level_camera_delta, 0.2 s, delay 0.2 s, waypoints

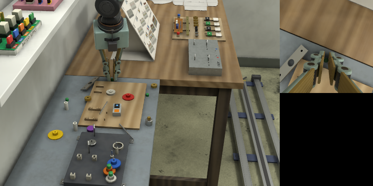R -113 731 1308, -4 97 25, 99 0 16, 11. Base. Camera 759, 0 53 85, 100 0 0

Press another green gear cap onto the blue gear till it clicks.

R501468495500500500489
